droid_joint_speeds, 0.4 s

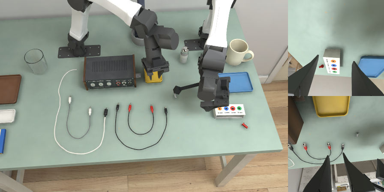R joints 58 18 88 53 110 44, 303 32 106, 46 10 -88, -17 98 2, 30. L joints 16 18 95 66 114 90, 410 232 68, 12 39 -91, -96 27 -1, 74. Camera 926 -44 998, -51 3 -86, 7 100 -1

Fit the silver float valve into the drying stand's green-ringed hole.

[0.17, 0.64, -0.51, -0.07, 0.06, 0.16, 0.64, -0.14, 0.21, -0.29, 0.23, 0.00, 0.36, 0.01]
